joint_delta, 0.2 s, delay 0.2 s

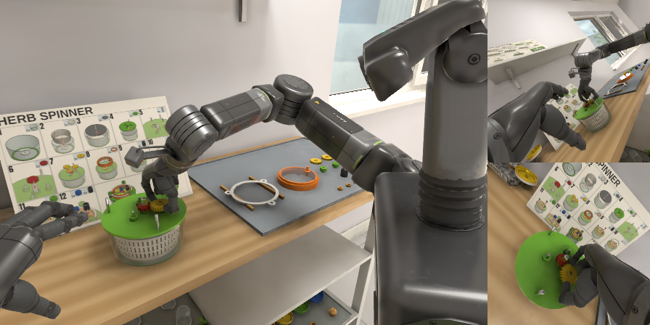R joints 125 29 -100 104 75 -92 98, 542 -111 98, 0 0 -100, 91 -42 0, 21, tips 16 22 107, 18 71 108, 7 45 62, -10 43 56, -22 42 51. L joints 121 65 -109 98 6 48 91, 503 158 181, 15 -75 -64, -12 63 -77, 96, tips 15 12 123, 21 -106 124, 4 -106 125, -13 -107 122, -28 -104 102. Torso joints 173. Base. Camera 182 385 467, 30 -86 -40, -94 -34 2

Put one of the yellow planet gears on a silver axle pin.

R495501499500495502501485t500508498i501491497m500500500r500500500l500500500 L499500500499500500500500 B500500500
